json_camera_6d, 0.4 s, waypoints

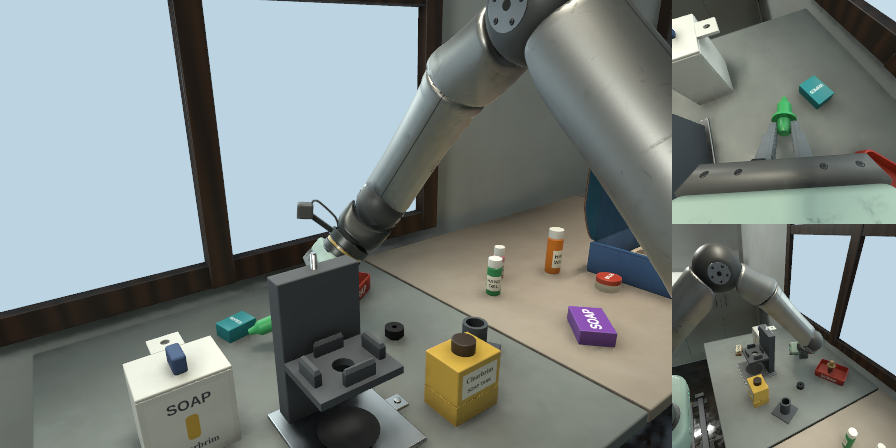R -73 141 717, -64 77 9, -22 -30 93, 19. Camera 413, -4 -95 -31
{"arm": {"position": [-0.073, 0.141, 0.717], "rotation": [-0.740, -0.571, -0.357, -0.220, -0.296, 0.930], "gripper": 0.019}}

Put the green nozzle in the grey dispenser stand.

{"arm": {"position": [-0.073, 0.035, 0.680], "rotation": [-0.768, -0.274, -0.579, -0.524, -0.250, 0.814], "gripper": 0.010}}
